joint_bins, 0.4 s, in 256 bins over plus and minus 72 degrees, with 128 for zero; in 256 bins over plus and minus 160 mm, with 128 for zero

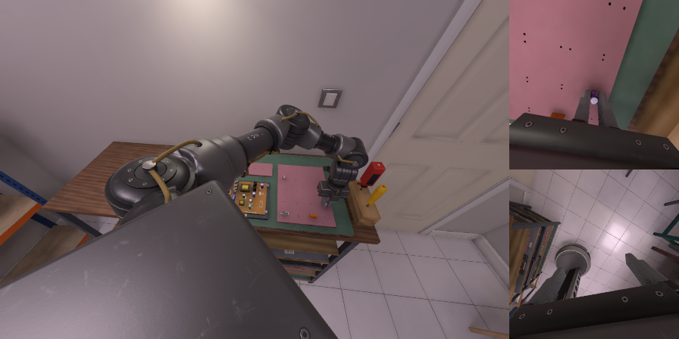R joints -26 136 25 109 -66 34 137, 451 -444 385, 0 0 -100, 0 -100 0, 110. L joints 80 20 -106 67 -69 -1 6, 595 216 39, 0 0 -100, 74 -67 0, 15. Torso joints 844. Base. Head 54 47. Camera 97 65 691, 40 56 -73, 81 -59 0

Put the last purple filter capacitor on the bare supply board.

128 128 128 128 128 128 128 255 133 133 129 139 124 128 127 0 128 128 128 128 128 128
